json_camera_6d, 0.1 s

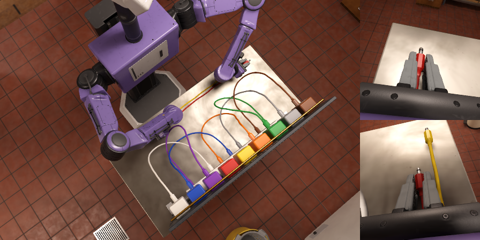R -168 102 1335, -65 61 45, -61 -78 17, 15. L 341 -295 1417, 65 -37 66, 61 78 -17, 15. Base. Camera 1345, -1 -21 -98
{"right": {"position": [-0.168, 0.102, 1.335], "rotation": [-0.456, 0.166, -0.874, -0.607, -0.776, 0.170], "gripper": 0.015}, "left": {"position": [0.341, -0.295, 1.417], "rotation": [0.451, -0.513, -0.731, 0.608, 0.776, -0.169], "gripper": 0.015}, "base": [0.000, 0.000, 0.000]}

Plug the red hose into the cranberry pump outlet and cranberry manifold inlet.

{"right": {"position": [-0.168, 0.100, 1.326], "rotation": [-0.457, 0.166, -0.874, -0.608, -0.775, 0.171], "gripper": 0.000}, "left": {"position": [0.340, -0.297, 1.409], "rotation": [0.451, -0.513, -0.731, 0.608, 0.776, -0.169], "gripper": 0.000}, "base": [0.000, 0.000, 0.000]}
